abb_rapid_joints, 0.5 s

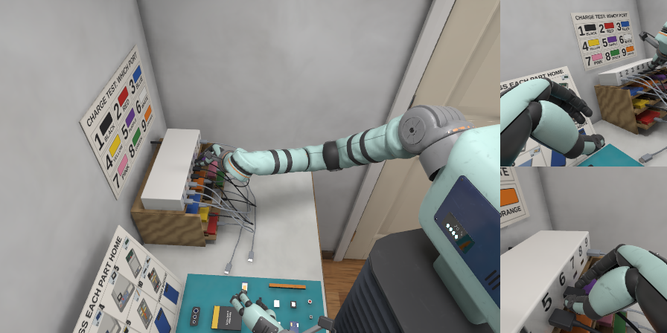R joints 17 39 -3 94 132 98 -78, 523 -527 193, 74 -25 -62, -30 -95 3, 6, tips 15 26 104, 13 52 106, 5 38 52. L joints 50 38 -66 103 21 -19 83, 453 -66 208, 3 -72 -69, -78 42 -47, 26, tips 13 -20 104, 18 -58 105, 4 -58 105. Torso joints 324. Base. Camera 509 192 875, -14 -69 -71, -98 19 0
T_ROB_R: MoveAbsJ [17.1,38.5,-3.5,93.8,132.3,98.1,-78.0], vmax, fine, tool0;
T_ROB_R: g_MoveTo 6.2;
T_ROB_R: Set_thumb [14.9,26.3,104.4];
T_ROB_R: Set_index [13.2,51.9,106.0];
T_ROB_R: Set_middle [5.1,38.3,52.4];
T_ROB_L: MoveAbsJ [50.0,38.1,-66.3,103.4,20.5,-19.1,83.5], vmax, fine, tool0;
T_ROB_L: g_MoveTo 25.6;
T_ROB_L: Set_thumb [12.9,-20.2,104.2];
T_ROB_L: Set_index [17.6,-58.5,105.2];
T_ROB_L: Set_middle [3.6,-58.2,104.7];
Set_torso [324.4];
Set_base [0.0,0.0,0.0];

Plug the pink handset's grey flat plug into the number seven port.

T_ROB_R: MoveAbsJ [16.7,39.2,-3.1,95.7,132.3,99.9,-79.3], vmax, fine, tool0;
T_ROB_R: g_MoveTo 8.0;
T_ROB_R: Set_thumb [15.8,25.0,104.3];
T_ROB_R: Set_index [13.0,53.1,105.8];
T_ROB_R: Set_middle [5.1,38.3,53.4];
T_ROB_L: MoveAbsJ [50.0,38.1,-66.3,103.5,20.5,-19.2,83.5], vmax, fine, tool0;
T_ROB_L: g_MoveTo 26.1;
T_ROB_L: Set_thumb [13.1,-19.8,104.2];
T_ROB_L: Set_index [17.6,-58.7,105.3];
T_ROB_L: Set_middle [3.6,-58.4,104.8];
